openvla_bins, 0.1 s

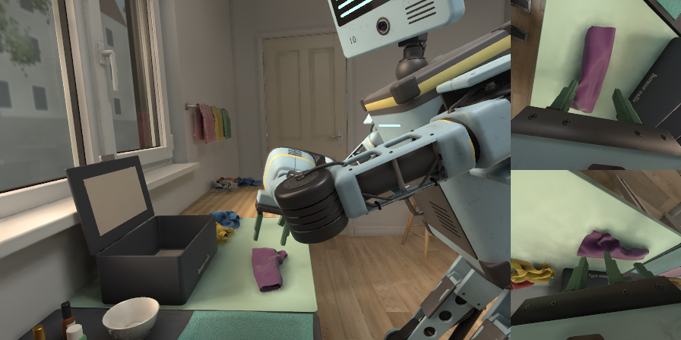R 93 166 939, -40 90 -14, 53 10 -84, 30. L 39 182 819, -21 97 14, -97 -20 -11, 65. Base. Camera 389, -5 -99 -14

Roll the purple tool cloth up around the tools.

128 130 128 127 115 125 69 127 130 129 126 131 125 150 128 128 128
